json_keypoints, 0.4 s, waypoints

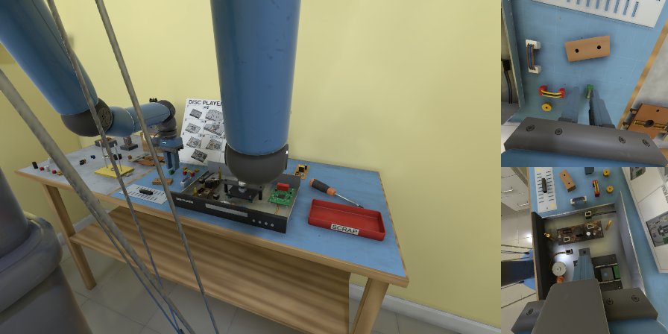R 464 -9 112, 0 53 -85, 100 1 0, 0. L 514 286 39, 1 0 -100, 1 100 0, 22. Base. Camera -161 -307 436, 85 32 -43, 36 -93 1
{"right": {"points": [464.1, -73.5, 214.0, 453.5, -9.6, 112.5, 473.5, -9.4, 112.5]}, "left": {"points": [512.3, 285.5, 159.3, 514.0, 306.4, 39.4, 513.6, 264.9, 39.3]}, "base": [0.0, 0.0, 0.000]}

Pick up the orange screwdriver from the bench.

{"right": {"points": [463.6, -73.8, 214.1, 453.1, -9.9, 112.6, 473.1, -9.7, 112.6]}, "left": {"points": [483.2, 184.2, 210.6, 511.8, 202.3, 93.6, 501.6, 162.1, 92.2]}, "base": [0.0, -0.1, 0.000]}
